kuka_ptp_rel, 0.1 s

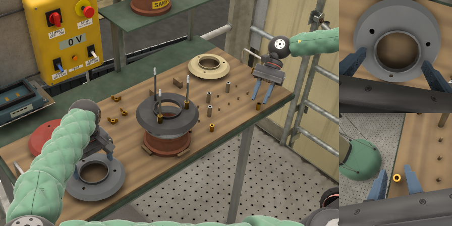R joints 94 66 -108 109 -45 64 -86, 654 -280 63, -26 68 -68, 93 36 0, 34. L joints 109 59 -119 107 96 -75 44, 745 381 76, 0 0 -100, 0 100 0, 110. Torso joints 520. Base. Camera -57 746 1043, 58 -48 -66, -63 -78 1

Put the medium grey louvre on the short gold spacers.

R: PTP_REL {A1 -0.63, A2 0.01, A3 -0.05, A4 -0.11, A5 -0.24, A6 -0.33, A7 -0.44}
